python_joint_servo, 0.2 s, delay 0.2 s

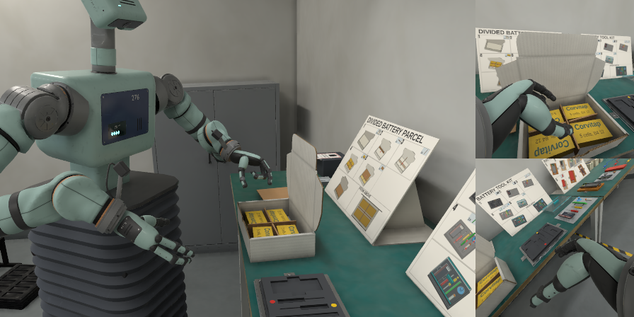R joints -6 55 1 133 67 -58 110, 409 -249 136, 27 84 -47, 81 -47 -36, 81, tips 13 -10 103, 18 89 104, 3 90 105. L joints 26 40 -41 139 29 -101 147, 434 103 142, 43 -60 -68, -81 -58 0, 37, tips 13 -6 105, 13 -73 105, 6 -37 62. Torso joints 237. Base. Camera 814 -811 463, -42 87 -25, 91 42 -4
right.servo_j([-0.113, 0.954, 0.023, 2.327, 1.168, -1.011, 1.927])
right.gripper.move(0.081)
right.move_thumb(0.013, -0.010, 0.103)
right.move_index(0.018, 0.089, 0.104)
right.move_middle(0.003, 0.090, 0.105)
left.servo_j([0.452, 0.695, -0.713, 2.425, 0.510, -1.764, 2.559])
left.gripper.move(0.037)
left.move_thumb(0.013, -0.006, 0.105)
left.move_index(0.013, -0.073, 0.105)
left.move_middle(0.006, -0.037, 0.062)
torso.move(0.237)
base.move(0.000, 0.000, 0.000)

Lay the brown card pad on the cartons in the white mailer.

right.servo_j([-0.109, 0.953, 0.020, 2.325, 1.167, -1.014, 1.929])
left.servo_j([0.452, 0.697, -0.712, 2.421, 0.510, -1.759, 2.558])
base.move(0.010, -0.079, 0.236)
